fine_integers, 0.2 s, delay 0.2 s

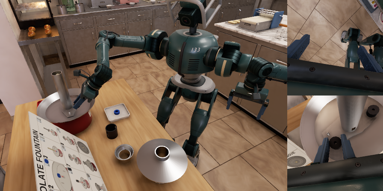R 639 -296 151, 51 -49 -71, -69 -72 0, 27. L 279 359 151, 0 0 -100, 0 -100 0, 110. Base. Camera 1003 349 668, -66 -47 -58, -56 83 -2
63857,-29618,15080,24714,-9999,10269,2654,27914,35896,15070,31392,9,64,11000,0,0,0

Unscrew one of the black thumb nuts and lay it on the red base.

60650,-30477,13660,24675,-10060,10124,2412,27900,35869,15097,31396,11,68,11000,4,5,0
